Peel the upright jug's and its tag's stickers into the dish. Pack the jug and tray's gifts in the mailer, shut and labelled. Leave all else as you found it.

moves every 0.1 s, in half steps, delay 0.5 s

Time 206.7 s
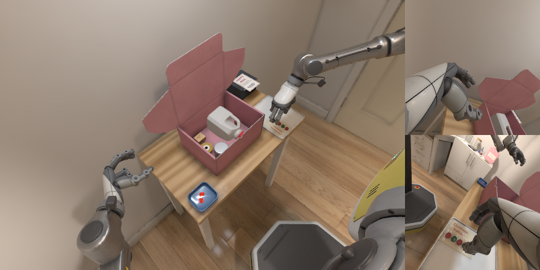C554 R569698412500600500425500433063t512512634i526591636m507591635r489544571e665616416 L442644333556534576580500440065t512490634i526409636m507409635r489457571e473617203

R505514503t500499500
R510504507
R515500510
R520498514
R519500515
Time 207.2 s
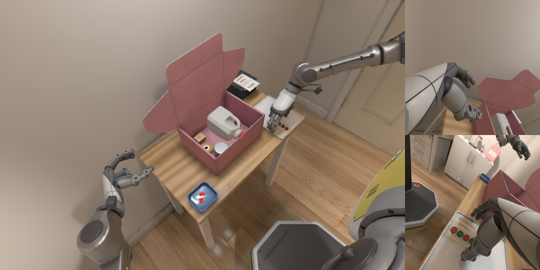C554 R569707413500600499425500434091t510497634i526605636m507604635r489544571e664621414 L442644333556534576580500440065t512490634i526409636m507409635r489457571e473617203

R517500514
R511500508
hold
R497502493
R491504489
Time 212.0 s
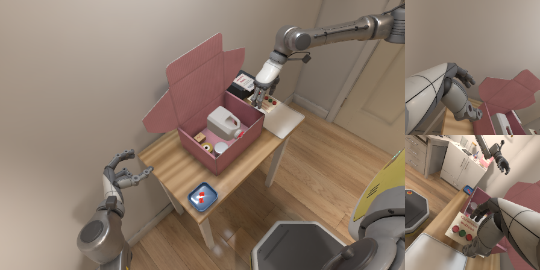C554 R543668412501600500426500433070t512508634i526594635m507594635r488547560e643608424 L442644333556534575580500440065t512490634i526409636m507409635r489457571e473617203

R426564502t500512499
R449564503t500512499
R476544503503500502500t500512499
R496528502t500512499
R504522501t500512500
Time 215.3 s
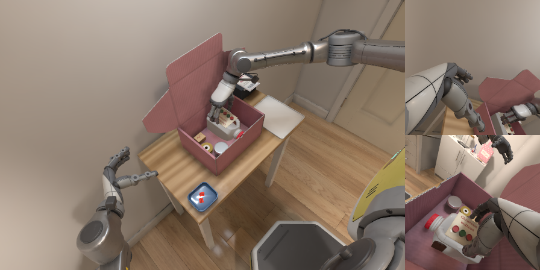C554 R506685410500600501428500431070t512508634i526594635m507594635r488547560e608620417 L442644333556534576580500440103t509509633i525390635m506388635r489391631e473617202

Rt499493500i500506500m500506500r500499503 Lt502490500i500511500m500511500r500511500
Rt499494500i500505500r501497507 Lt502490500i500511500m500511500r500511500
Rt499496500i500502500m500503500r501497507 Lt502490500i500506500m500511500r500505500
Rr501498507 Lt501491500i500505500m500505500r500504500
Rt500501500 Lt500497500i500504500m500505500
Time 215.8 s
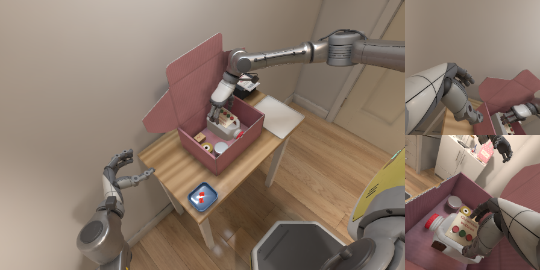C554 R506685410500600501428500431074t511506634i526596635m507596635r488547560e608620417 L442644333556534576580500440071t511493634i525408635m506405635r489409631e473617202

Rt500501500r500500503 Lt500497500
Lt500497500
Lt501483497i499509498m500505499
Rr500500501 Lt500499500i501500500m500501500
Li500498500
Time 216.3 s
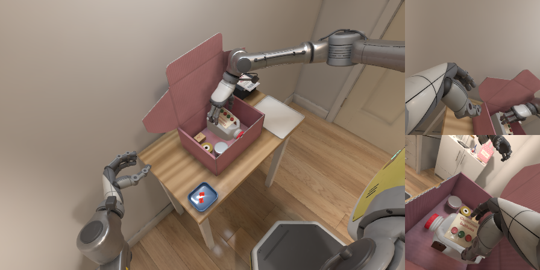C554 R506685410500600501428501431085t510500634i526601635m507602635r490544569e608620417 L442644333556534576580500440043t514478634i525420635m506420635r489421632e473617202

hold
L500496507499500502500e489488509
L482490536496500502500e464470538
R503494500 L462484571495500504500e442458572
R502476501 L450480589494500505500e437458593
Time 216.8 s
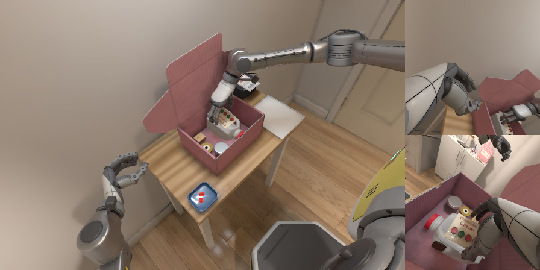C554 R506685410500600501428501431084t510501634i526601635m507602635r490544571e608620417 L442644333556534576580500440029t515470633i525426635m506424635r489422632e473617202

R502450501 L452480593494502505500e443458599
R502422497500504500500 L467476589493502507500e454462594
R503410492497508500500 L490474584490500508500e462456583
R499418487496520502500 L527472580489498509500e468450570
R497438483492530504500 L557470576489498509500e472442561
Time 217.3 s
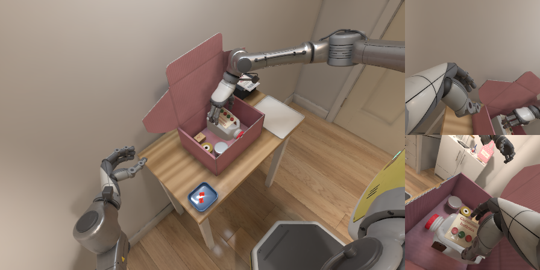C554 R506684410500600501428501431084t510501634i526601635m507602635r490544571e608619417 L436642342556536574580500440037t514476634i524422635m506423635r489422632e464610214

R494450481492536504500 L573472578489498509500e475440563
R495452479492538504500 L573474580488500511500
R493452478494538505500 L573480580488500511500
R493452478493538507500 L570480581488500511500
R493452478493540507500 L565484575489500509500
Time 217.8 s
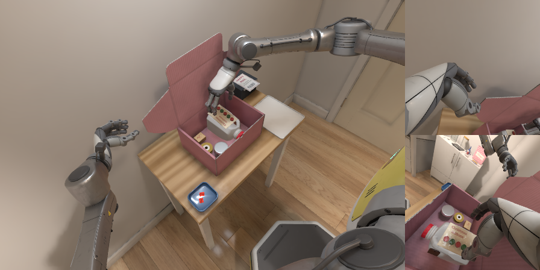C554 R506666408499600499421499438084t510501634i526601635m507602635r490544571e612612421 L433637364555544571579500439037t514476634i524422635m506423635r489422632e454598233

R493450478492540504500 L559488566490500508500
R494452477492538504500 L546500549
R493452475492538504500 L534506536
R493452475494538505500 L516506519
R490452476494538505500
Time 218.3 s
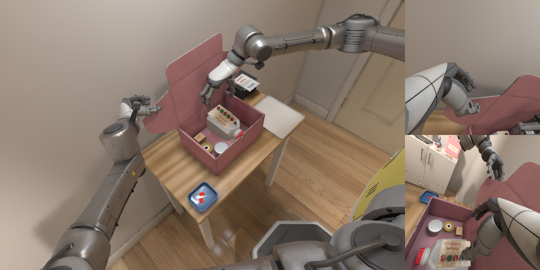C554 R503653403494600494406492468084t510501634i526601635m507602635r490544571e617612422 L451633385551556566579500439037t514476634i524422635m506423635r489422632e450585252

R493452475494538505500
R493452475492538504500
R493452475492538504500
R492452477494538505500 L503498500
R492452480494538505500e458498490
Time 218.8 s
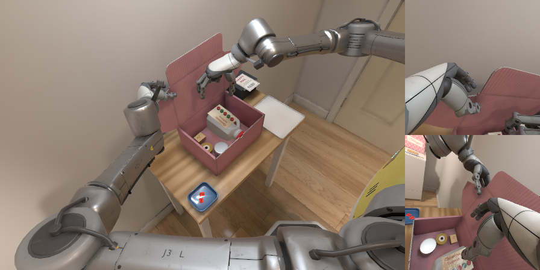C554 R501641397487599491401487503084t510501634i526601635m507602635r490544571e616616420 L459633395549559564579500439037t514476634i524422635m506423635r489422632e451584261

R488448482492538504500
R482434487493536503500
R472416491495534504500
R464406499495534504500
R458408507495532504500
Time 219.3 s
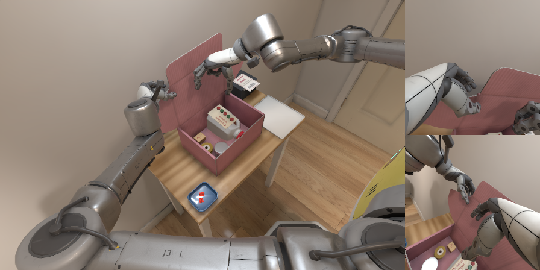C554 R498629392479597490409484537084t510501634i526601635m507602635r490544571e608618417 L459633395549559564579500439037t514476634i524422635m506423635r489422632e451584261

R455430520496522502500
R453460526500510500500
R455488530502504501500
R459506527
R469526517e492504494
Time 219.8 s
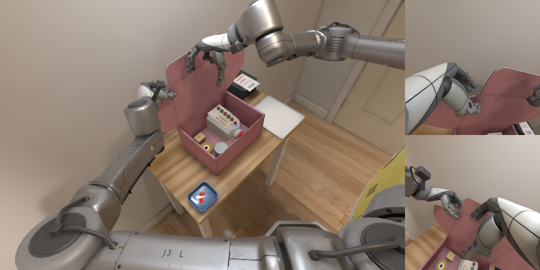C554 R490610390473596492426484565084t510501634i526601635m507602635r490544571e590609414 L459633395549559564579500439037t514476634i524422635m506423635r489422632e451584261

R482536505
R495540494
R505536486
R516524477
R529508469
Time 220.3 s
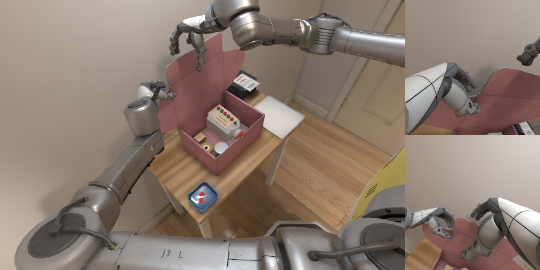C554 R478604397472596493431485571084t510501634i526601635m507602635r490544571e582604412 L459633395549559564579500439037t514476634i524422635m506423635r489422632e451584261

R537502465
R540506464
R537514465m500499500
R535522468
R531532470m500496500e514522498 Lt501492499
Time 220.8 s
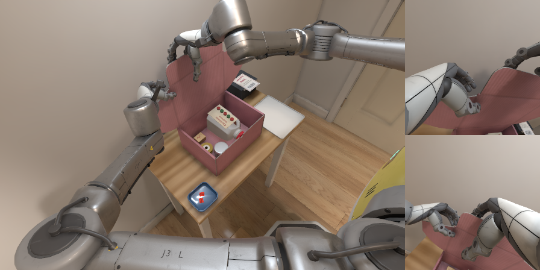C554 R477612394471596494431484571084t510501634i526601635m507602635r490544571e584609411 L459633395549559564579500439037t514476634i524422635m506423635r489422632e451584261

R528538473i499496501 Lt502489499
R523546477i499494501m500494501 Lt502486499
R519552484m500493501 Lt503484498
R514560490i499493501m499491501 Lt503484498
R509558494i499495501m499491501 Lt503484498
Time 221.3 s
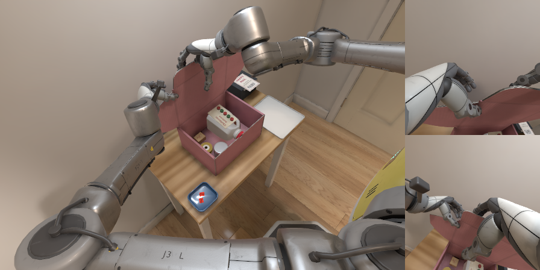C554 R486615385470595494431483571088t510501634i526604635m507605635r490544571e587615410 L460633394549559564579500439046t513485635i524422635m506423635r489422632e451584261

R504542498i500499500m498490501
Ri500502500m497488501 Lt502486498
R503508500i500503499
hold
Lt501497499
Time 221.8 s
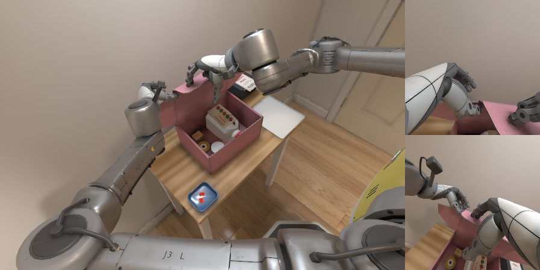C554 R490626381470595495431482570085t510501634i525599636m509606635r490544571e591622408 L460634394549559564579500439041t514479634i524422635m506423635r489422632e451584261

Rm499498500 Lt500499499
R517486507t501504500i500496500m500495500 Lt500501500
R543454518t501507500i500492500m501493500e522476525 Lt500502500
R569440538496504502500t502510500i500489500m501491500e548478536 L492500480503500500500t499503500
R581454559490508510500t502511500i500489500m500490500e579498533 L475506446507500497500t499504500
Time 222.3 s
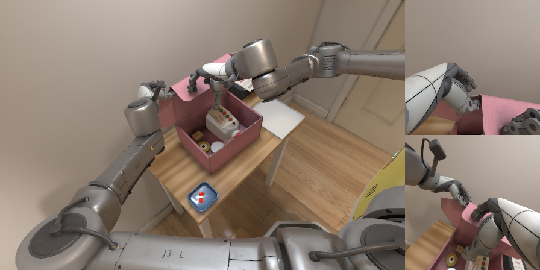C554 R490629380470595494431483570082t510501634i525600635m506597635r490544571e592624408 L459633395549559564579500439030t515469633i524422635m506423635r489422632e451584261

R583476573486514517500t502511500i500489500m500489500e605520527 L459512423511496495500t499504501
R583488580485516521500t502511500i500489500m500493500 L454516419512492494500t499504501
R581494586485518521500t502510500i500495500m500495500 L458518431511484495500
R583496590485518521500t500503500i500496500m500496500 L463518445510474497500e524580438
R583494590484518523500t500502500i500497500 L467518453508466496500e528584446
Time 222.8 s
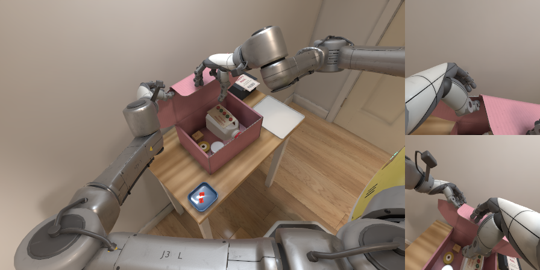C554 R500621386469595493433483572065t512509634i525591635m507589635r490544571e601621414 L457634392549558565579500439033t515472633i524422635m506423635r489422632e451586256

R585496588484518523500t500499500i501500500m500499500 L469518454508464496500e532586454
R581496586485516521500t500504500i500498500m500498499r500500499 L468518455508464496500
R577498585485516521500t500509499i500496500m500495499r500500497 L467520457508464496500
R566504590485518521500t500500501i500499500m499500500r499500500 L467520457508464496500e540580477
R554516594485518521500t499500500m500501500r500500501 L468520458510464497500e547588482
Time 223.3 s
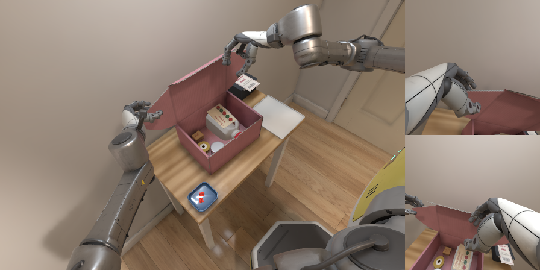C554 R519618407451586486447483583041t514522634i525580635m507578635r490544571e633629415 L446638375541551576587502451037t514476634i524422635m506423635r489421632e455603236

R538528600488516521500t499497501i500501501m500503501 L474516464507470497500e540572489
R525538603489516519500 L485508482
R517542605489516519500i500499500
R514544605487516518500
R512546598487516518500
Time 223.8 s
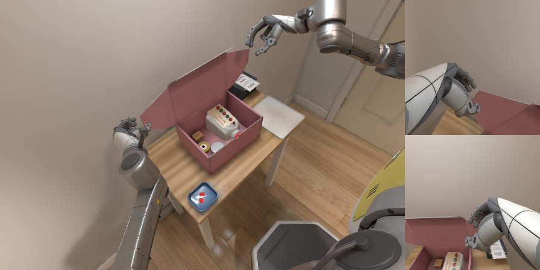C554 R538618430433572483463486592034t514526634i526577635m507575635r489544570e658633408 L436642365517544588598501480037t514476634i524422635m506423635r489422632e464622228

R509550589486516520500
R500566563488518521500e469546468
R487588525487518522500 L502498497
R481580499489516516500
R485544490
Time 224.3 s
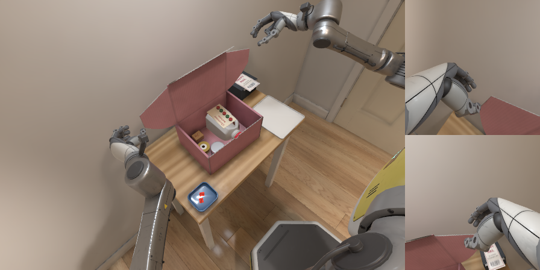C554 R543627457420558485477492597037t514524635i526577635m507578636r489544571e661640402 L432644362509542590600500490037t514476634i524422635m506423635r489422632e467626227

hold
hold
hold
hold
hold
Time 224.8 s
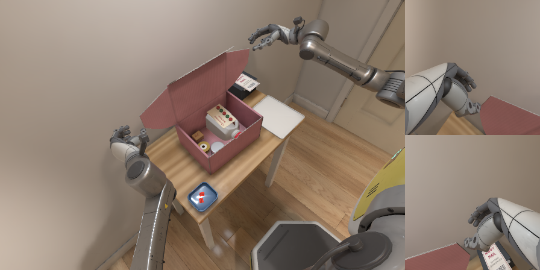C554 R541644468410542491490501600037t514524635i526577635m507578636r489544571e654652392 L433644362509542590600500490037t514476634i524422635m506423635r489422632e467626227

R498498499
hold
R500498497
hold
hold
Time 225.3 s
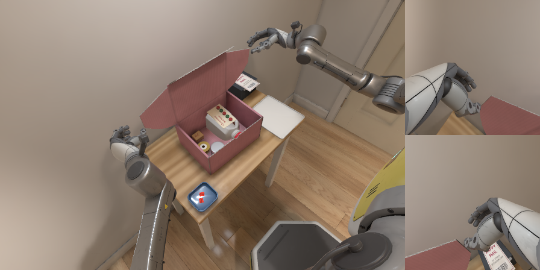C554 R541645467410543491491501600037t514524635i526577635m507578636r489544571e653653392 L433644362509542590600500490037t514476634i524422635m506423635r489422632e467626227

R510496490501486506500t501503500i500498500m500498500 L493498510503514500500t500498500i500501500m500502500r500502500
R518496481501474508500t501505500i500495500m500495500 L486500520503530500500t501495500i500504500m500505500r500506500
R513496475501476508500t501506499i500498500m500497499r500500499 L484498526504538501500r500505500
R497496473501484506500t500502500i500499500m500499500r500499500 L486496527506536499500i500504500
R479496471t500501500i500499500m500499500 L492498526506530499500t500497500i500501500
R469498468t500505499i500497499m500497499r500500499 L502498526503522500500t501486496i500507498m500504498
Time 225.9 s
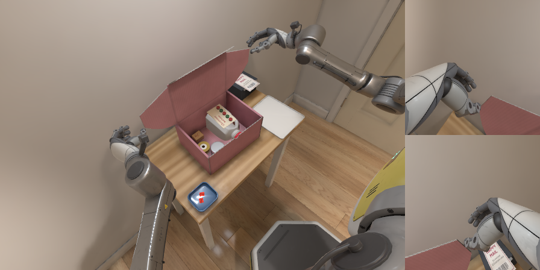C554 R540644466410541489488500599037t514524635i526577635m507577636r489544571e655652393 L432644362512542590599500487037t514476634i524422635m506423635r489422632e466626227

R464498468t500501500i500499500m500499500r500501500 L519498528500512500500t500500501i500501500m501500500
R467496470i500499500m500499500 L533496530t499503501
R482498480r500500501 L540496530m500498501
L538498529
R501498498t500499500 L526498518
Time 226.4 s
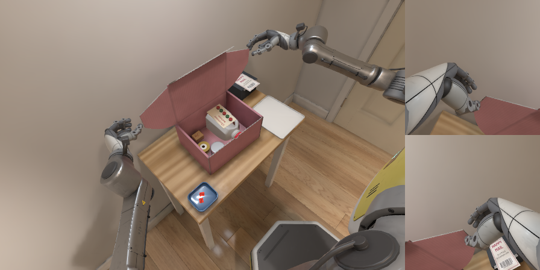C554 R538644459410538478476499597027t515529634i526573635m507573635r490543571e659649394 L431644369537538585592501460024t516468634i524428635m506428635r489427632e462619233

hold
L503498500
hold
hold
hold
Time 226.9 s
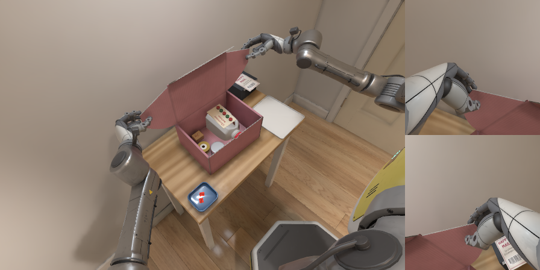C554 R534644455410538478476499597026t515530634i526572635m507572635r490544571e655652392 L439644377538539584591500458027t515471635i524428635m506428635r489427632e462622238

R503500500
R504500498
hold
hold
hold
Rt501504500i500497500m500497500 Lt501495499i500502500m500503500r500504500
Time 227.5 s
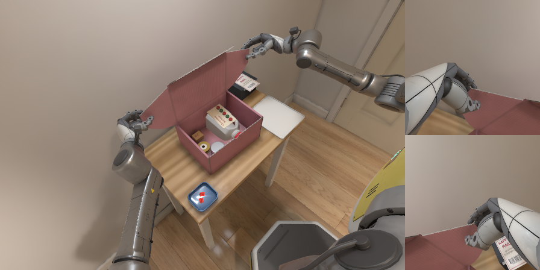C554 R533644455410538478476499597027t515529634i526572635m507572635r490544571e655652392 L439644377538539584591500458027t515471635i524428635m506428635r489427632e462622238

Rt501505500i500496500m500495500 Lt501493499i500504500m500504500r500506500
Rt501505500i500495500 Lt501494500m500505500
Rt501504500i500495500m500495500 Li500504500m500505500r500506500
Rt501504500i500495500m500495500 Lt500497500i500504500m500505500r500506500
Rt501504500i500495500m500495500 Lt501496500i500504500m500505500r500506500
Rt501504500i500495500m500495500 Lt501496500i500504500m500505500r500501499
Rt501504500i500495500m500495500 Lt501496500i500504500m500505500
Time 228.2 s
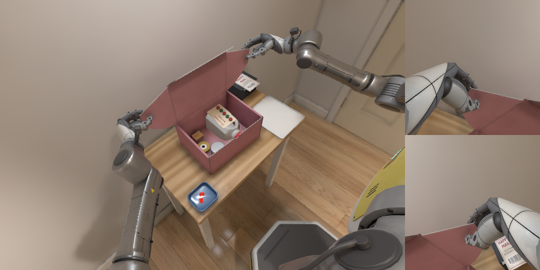C554 R534644455410538478476499597020t516533634i526569635m507569635r490544571e655652392 L439644377538539584591500458020t516466634i524430635m506431635r489431632e462622238

Rt501504500i500495500m500495500 Lt500501500i500504500m500505500
Rt501504500i500495500m500495500 Li500504500m500505500
Rt500501499i500499499m500498499 Li500504500m501500500
Rt500505498i499499499m500497498r500500499 Li500504500m500499500
Rt501510496i499498498m499495496r500500497 Li500505500r500499500
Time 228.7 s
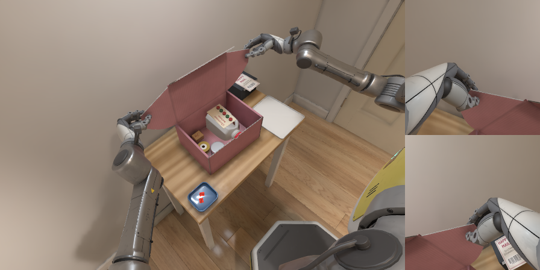C554 R534644455410538478476499597007t517539634i526561635m507562635r490544571e655652392 L439644377538539584591501458008t517462634i524436635m506438635r489436632e462622238

Rt501511497i499497499 Lt500496499i500501499m500503499
Rt501510497i499496499m499494497r500500497 Lt501492498i500502499m500504499r500501500
Rt500509497r500500497 Lt501488496i499503498m500506498r500501500
R503498500t500509497r500500497 Lt501489497
Rt500509497r500500497 Lt501490497i499504498r500501500
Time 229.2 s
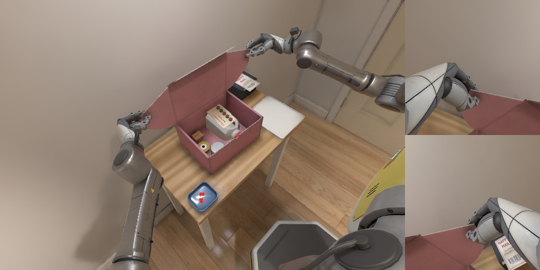C554 R534644455410538478475499597002t517541634i525557635m507560636r490544571e655652392 L439644377538539584591501458006t516463634i525442635m507440636r489436631e462622238

Rt500509497r500500497 Lt500491498
Rt500509497r500501497 Lt500491497m499506497
Rt500509497r500501497 Lt500491497
Rt500509497 Lt500491497r500501500
Rt500509497r500501498 Lt500491497
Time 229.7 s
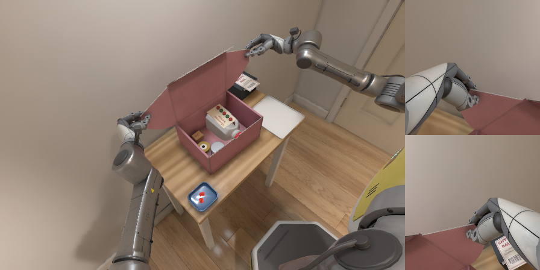C554 R534644455410538478475499597000t517542634i525557635m507559635r490544566e655652392 L439644377538539584591501458000t517459634i524444634m507442636r489435631e462622238

Rt500509497 L500496497t500491497
Rt500509497r499501499 Lt500491497r500502499
Rt500509497r499501499 Lt500491497
Rt500509497 Lt500491497
Rt500509497 Lt500491497i500503499r500501500
R503498495t499509497 L505498493t500490497
R512498479498508499500t499509497 L519498484500492500500t500490497
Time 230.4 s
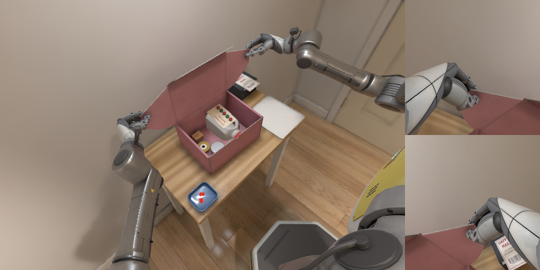C554 R534644455410538478475499597000t517542634i525557635m507559635r489545561e655652392 L439644377538539584591501458000t517459634i524444634m506442636r489436631e462621238

R523498460500518497500t499509497 L537500472502484501500t500491497e522532476
R525498447498522499500t499509497 L548500466500480500500t499491497e528540473
R518498442500524500500t499509497 L554498472501478498500t499491497e528542481
R508498442500522500500t499508497 L555496480501478498500t499491497
R502498441500522500500t499507498i499496498 L558498487501478498500t499492498r500501500
R495498441499522502500t498507498i499495498m500495498 L561498494500478500500t499493498i499505498
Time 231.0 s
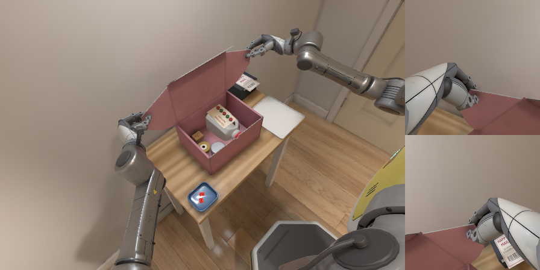C554 R536644452410539483481499598000t517542634i525557635m507559635r489546560e654656387 L442644374533539586593501463000t517459634i525444634m506442636r489437631e464624235

R492500441499522502500t498507498 L563500498500478500500t499493497
R487500442498522499500t498507498m500497499e442528423 L561500504500478500500t499492497r500501500e530546533
R483500444498522499500t498507497e450520436 L561500506501478498500t499492497m500503499e530546541
R475500446500522500500t498508497e458514449 L560500512501478498500t499492497
R471502448499522502500t498508497i499494497e461510458 L559500517500480500500t499491497r500501500
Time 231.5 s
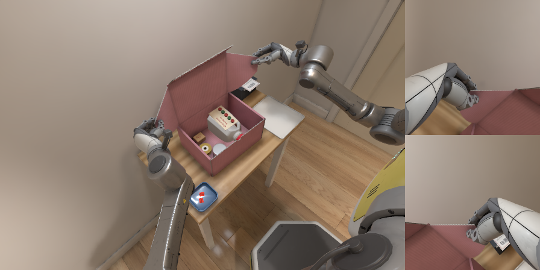C554 R539644439408539502502500600000t517543633i525558635m506558634r489546560e646669365 L454644369516539591598501483000t517458634i525443635m506443635r489438631e471635232

R467500450499520502500t498508498m500499500e461506465 L557500523500480500500t499491497
R466502452500520500500t498509497e461504472 L555502526500478500500t499491497m500501500
R466506454502520501500t498509497e466502479 L555506526500478500500t499490497i499505498r500501500
R470510455503518502500t498510497i499494498e478502482 L554512523502482501500t499490497
R484518457504512505500t498510497e507502490 L548520509505488503500t499489497
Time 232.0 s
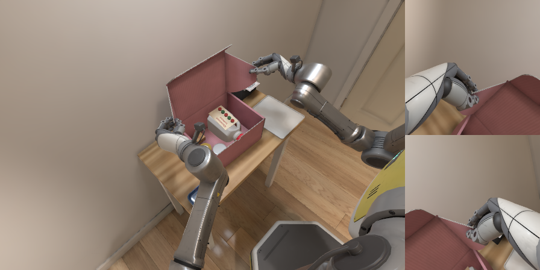C554 R535644426410539520522500598000t517542634i525558635m507557634r489546560e634674349 L467644370498538592600500503000t517460634i525443635m506445634r489439631e480647242

R500528458505506506500t498510496e536502501 L542530493507494505500t499489496r500501500
R511536464508500506500t499511496m500498499e559502510 L536538484505500506500t499488496i498507498e543530474
R516542467508498506500t499511496e567498515 L531542480507502507500t499489497e555536460
R517546473507496507500t499511496e568496518 L527546480508504506500t499489497r500501500e561536455
R517548475507494507500t499511497e563496508 L522548479508504506500t499489497e558530452
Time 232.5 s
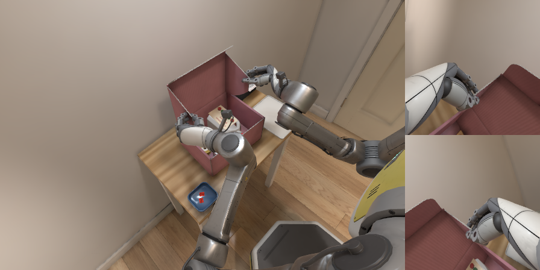C554 R529646416415537537539499592003t517540634i526560635m507558635r489546560e628675343 L478645374480536591598501521003t517461634i525441635m506443635r489440631e491657256

R518548478507494505500t499511497 L518548478507506505500t499489497e542520454
R519548484507492505500t499510497e547498474 L515550479507506507500t499489497r500501500e538514453
R521550488507490505500t499510497i497491497e548496477 L508550479507508507500t499490497e536512452
R522548493507490505500t499510497e549492493 L503546478505510506500t499490497i498510496e535510454
R515532496t499510497i497490496 L503530485t499491497i498511496r500501500e520504468
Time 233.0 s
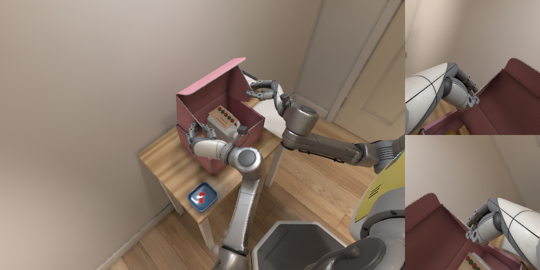C554 R533655408413529541541495591004t517540634i527561636m507559635r489546560e643675344 L485655368477529593597506522004t517461634i525440636m506442636r489441631e505666247

Rt499510497i498489496 L503514495t499491497
Rt499509497 L502504501t499491497i499509496
Rt499510497i499491497 Lt499490497r500501500
Rt499510497i498491497 Lt499493498i499507498m500502499
Rt499509497 Lt500498500i499502500m500501500
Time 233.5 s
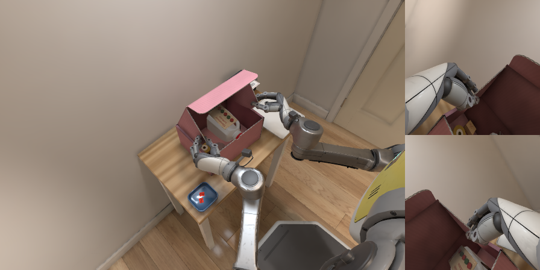C554 R538665406411523538537491592003t517541634i525561635m507559635r489546560e654674340 L486665363480523595598510519003t517460634i525440636m506442636r489442631e514669236

Rt499509497 Lt500501500i499500500m500499500r500499500
Rt499509497i498490496m500498499 Li499500500r500498500
Rt499509497 Lt500501500i500499500m500498500
Rt499509497 Lr500498500
Rt499509497 Lt500503500i500497500m500497500r500496500
Rt499509497m500499500 Lt499506500i500492499m500492500r500491500
Rt499509497 Lt498510500i500488499m500488500r500488500
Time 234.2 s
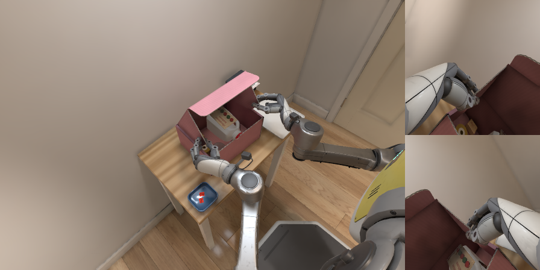C554 R538666406410523538537491593003t517541634i526560636m507559635r489546560e654674340 L486666363480523595598510518006t516462634i525439636m506442636r489442631e514669236

Rt499509497 Lt498511500i499485498m500487500r500487500
Rt499509497i497489496 Lt498512500i500486499m500487500r500487500
Rt499509497 Lt498512499i500490500m500488499r500487500
Rt499509497 Lt498512500i501492501m500489500r500488500
Rt499509497 Lt498512500i500492501m500489500r500489500
Rt499509497 Lt498511500i500491500m500489500r500489500
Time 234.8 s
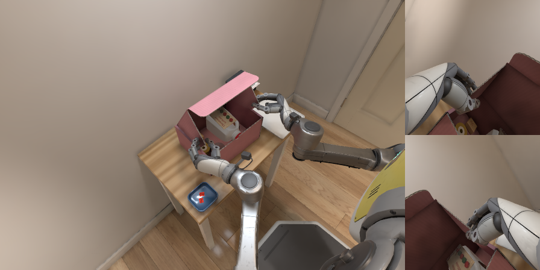C554 R538666406410523538537491593002t517541634i526560635m507558635r489546560e654674340 L486666363481523595598510518027t515471634i525427635m506429636r489430631e513668236

Rt499509497 Lt498511500i500490500m500489500r500489500
Rt500509497 Lt499507500m500492500r500492500
Rt500509497 Lt500503500
Rt500509497
Rt500509497 Lt500499500i500499500
